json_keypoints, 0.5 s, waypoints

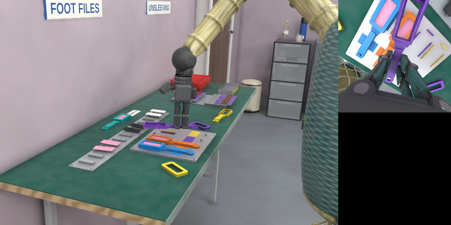R 634 -152 85, 1 1 -100, 47 -88 0, 21. Camera 108 985 503, 43 -85 -29, -89 -46 3
{"arm": {"points": [632.2, -153.5, 205.3, 624.0, -134.1, 85.4, 643.4, -170.2, 85.2]}}

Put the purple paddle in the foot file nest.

{"arm": {"points": [620.3, -195.6, 174.3, 619.8, -185.4, 54.3, 622.2, -205.6, 54.3]}}
